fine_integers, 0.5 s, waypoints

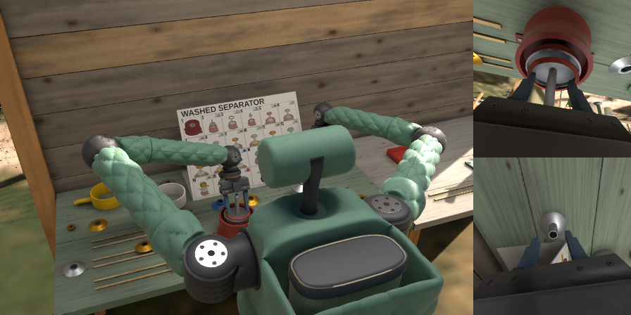R 888 -501 100, 0 1 -100, -100 -9 0, 50. L 604 -2 112, -43 0 -90, 0 -100 0, 63. Base. Camera -657 407 1199, 80 -26 -54, -32 -95 -2
88807,-50117,10023,-23160,21136,27,4967,60426,-190,11183,-30595,-32,7002,6272,0,0,0

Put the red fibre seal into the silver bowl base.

88805,-50130,10017,-23156,21134,33,4967,60804,-117,10177,-30589,-35,7002,6674,2,1,-2
